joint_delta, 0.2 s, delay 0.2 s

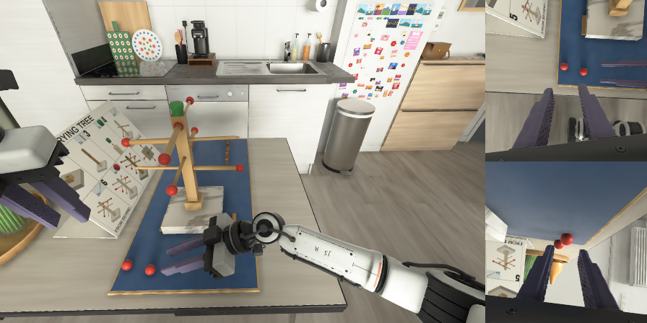R joints 49 16 -73 82 -84 39 -53, 438 173 57, -2 88 -47, -100 -2 0, 36. L joints 130 69 -107 126 101 -91 -112, 393 289 274, 24 0 -97, 21 -98 5, 36. Torso joints 330. Base. Head 0 36. Camera 158 0 555, 81 0 -59, 0 -100 0

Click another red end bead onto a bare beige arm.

R494463494458496490486500 B500500500
